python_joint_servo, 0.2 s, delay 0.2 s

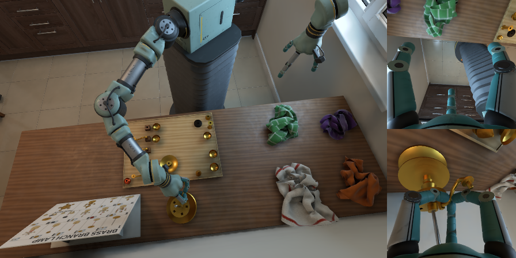R joints 58 75 -71 75 -95 56 113, 538 -554 144, 49 18 -85, 59 66 47, 6, tips 0 -13 131, 8 5 132, -9 5 131. L joints 110 29 -88 99 -113 121 -60, 471 113 397, 0 0 -100, 0 -100 0, 142, tips 0 82 147, 71 -41 147, -71 -41 147. Torso joints 467. Base. Camera 623 -553 1010, -31 25 -92, 66 75 -2
right.servo_j([1.012, 1.308, -1.234, 1.312, -1.664, 0.969, 1.973])
right.gripper.move(0.006)
right.move_thumb(0.000, -0.013, 0.131)
right.move_index(0.008, 0.005, 0.132)
right.move_middle(-0.009, 0.005, 0.131)
left.servo_j([1.918, 0.503, -1.544, 1.732, -1.965, 2.115, -1.038])
left.gripper.move(0.142)
left.move_thumb(0.000, 0.082, 0.147)
left.move_index(0.071, -0.041, 0.147)
left.move_middle(-0.071, -0.041, 0.147)
torso.move(0.467)
base.move(0.000, 0.000, 0.000)

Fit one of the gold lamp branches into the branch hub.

right.servo_j([1.103, 1.262, -1.277, 1.169, -1.689, 1.231, 1.534])
right.gripper.move(0.000)
right.move_thumb(0.000, -0.009, 0.129)
right.move_index(0.006, 0.001, 0.129)
right.move_middle(-0.008, 0.002, 0.130)
